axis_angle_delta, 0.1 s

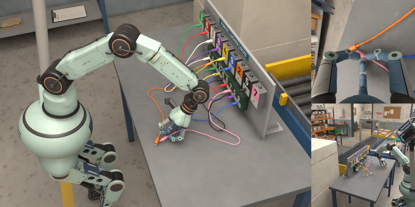R 341 -298 870, -57 1 -82, 82 -2 -57, 16, tips 0 -16 133, 14 8 133, -14 8 133. Base. Camera 71 -1322 2088, 16 70 -70, 96 -28 -6

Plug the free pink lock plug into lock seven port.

position: -0.5 0.1 -0.9; rotation: -0.60 0.37 0.71 0.7; thumb: 0.0 0.0 0.0; index: 0.0 0.0 0.0; middle: 0.0 0.0 0.0
base: 0.0 0.0 0.0
